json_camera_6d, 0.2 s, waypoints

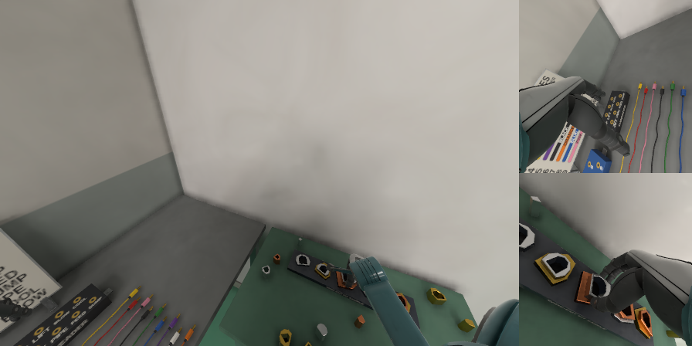R 328 380 630, 1 86 51, 55 -43 72, 40, tips 15 18 124, 24 74 125, 7 73 125. L -471 319 314, 0 87 50, 42 45 -79, 96, tips 15 12 123, 21 -106 124, 4 -106 125. Base. Head -25 30. Camera 690, 0 -87 -50
{"right": {"position": [0.328, 0.380, 0.630], "rotation": [-0.834, -0.271, 0.481, 0.552, -0.426, 0.716], "gripper": 0.040, "thumb": [0.015, 0.018, 0.124], "index": [0.024, 0.074, 0.125], "middle": [0.007, 0.073, 0.125]}, "left": {"position": [-0.471, 0.319, 0.314], "rotation": [0.907, -0.210, 0.365, 0.421, 0.453, -0.786], "gripper": 0.096, "thumb": [0.015, 0.012, 0.123], "index": [0.021, -0.106, 0.124], "middle": [0.004, -0.106, 0.125]}, "base": [0.000, 0.000, 0.000], "head": [-0.435, 0.523]}

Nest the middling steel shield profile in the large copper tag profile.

{"right": {"position": [0.328, 0.383, 0.632], "rotation": [-0.833, -0.272, 0.481, 0.553, -0.426, 0.716], "gripper": 0.026, "thumb": [0.017, 0.039, 0.119], "index": [0.023, 0.062, 0.123], "middle": [0.006, 0.063, 0.122]}, "left": {"position": [-0.471, 0.319, 0.314], "rotation": [0.907, -0.210, 0.364, 0.421, 0.453, -0.786], "gripper": 0.096, "thumb": [0.015, 0.012, 0.123], "index": [0.021, -0.106, 0.124], "middle": [0.004, -0.106, 0.125]}, "base": [0.000, 0.000, 0.000], "head": [-0.433, 0.525]}
